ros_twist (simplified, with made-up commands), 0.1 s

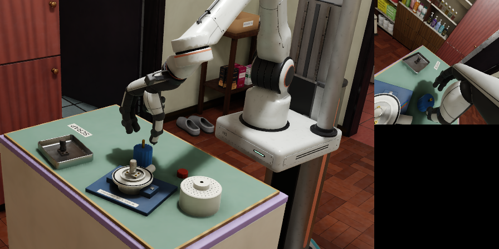R 568 20 107, -1 0 -100, 12 -99 0, 62, tips 22 25 176, 34 108 178, 9 108 178, -14 57 94, -31 55 84. Base. Camera 1233 981 671, -59 -69 -42, -78 62 8

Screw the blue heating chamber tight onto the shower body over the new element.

twist: {linear: {x: 0.005, y: 0.014, z: -0.101}, angular: {x: 0.00, y: 0.00, z: 0.00}}
gripper: {position: 0.058}
thumb: {thumb_x: 0.000, thumb_y: 0.010, thumb_z: 0.000}
index: {index_x: -0.010, index_y: 0.010, index_z: 0.000}
middle: {middle_x: 0.000, middle_y: 0.000, middle_z: 0.000}
ring: {ring_x: 0.000, ring_y: 0.000, ring_z: 0.000}
little: {little_x: 0.000, little_y: 0.000, little_z: 0.000}
cmd_vel: {linear: {x: 0.000, y: 0.000}, angular: {z: 0.00}}
